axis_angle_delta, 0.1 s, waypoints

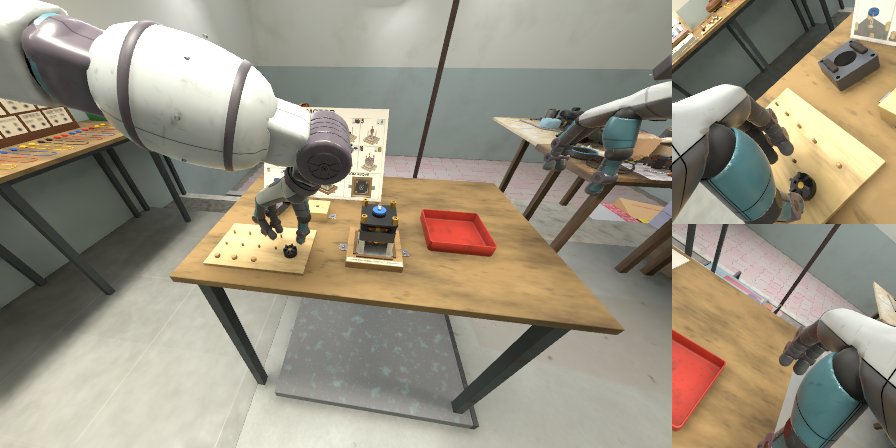R 727 -449 219, -1 0 -100, 100 -5 -1, 90, tips 22 3 153, 34 113 155, 9 113 154. L 658 151 78, 0 -1 -100, -32 -95 0, 46, tips 21 -24 153, 34 -90 155, 9 -91 154. Base. Head 4 38. Camera 265 7 418, 79 6 -61, 7 -100 0

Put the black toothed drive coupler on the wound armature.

right position: -0.1 -0.1 0.0; rotation: -0.13 -0.84 -0.53 0.9; gripper: 9.0; thumb: 0.0 0.0 0.0; index: 0.0 0.0 0.0; middle: 0.0 0.0 0.0
left position: 0.1 0.1 -1.0; rotation: 0.78 0.08 -0.63 0.4; gripper: 4.5; thumb: 0.0 0.0 0.0; index: 0.0 0.1 0.0; middle: 0.0 0.1 0.0
base: 0.0 0.0 0.0
head: -0.4 0.1
